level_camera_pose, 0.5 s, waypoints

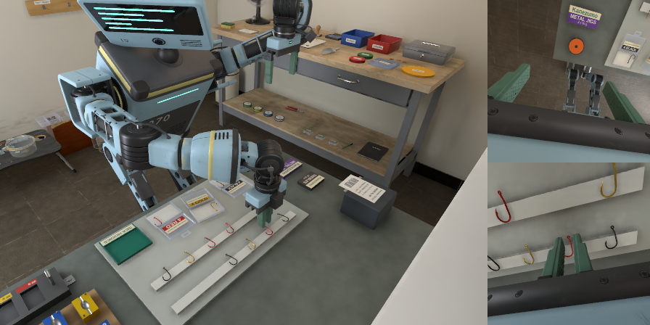R 72 648 647, 1 100 0, 69 0 72, 14. L 128 370 1026, 0 100 0, -69 0 -72, 110. Base. Camera 687, 1 57 82, 100 -2 0
R518662412501600500569500572014 L532593506500600500431500428110 B500500500

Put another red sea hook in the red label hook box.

R518666412500600500569500573000
